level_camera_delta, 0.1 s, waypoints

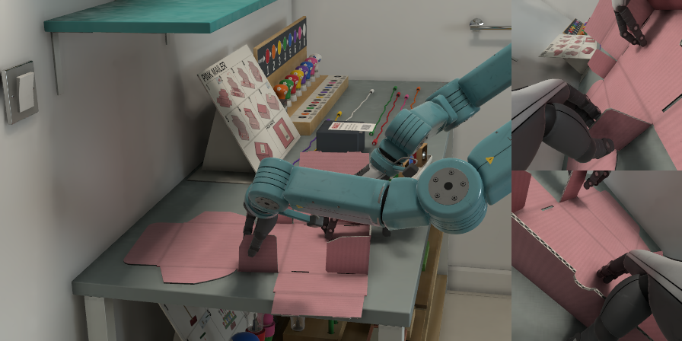R 182 632 1563, 6 100 0, -99 6 15, 96, tips 16 -8 123, 21 106 124, 4 106 125. L -23 594 1426, -28 93 23, -1 24 -97, 22, tips 15 -28 125, 21 -65 125, 4 -65 125. Base. Camera 653, -1 30 95, 100 3 0

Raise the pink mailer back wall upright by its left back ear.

R505512500499499495499t500500500i500500500m501496502 L498501500501499498494t500495500i500504500m500504500 B500500500
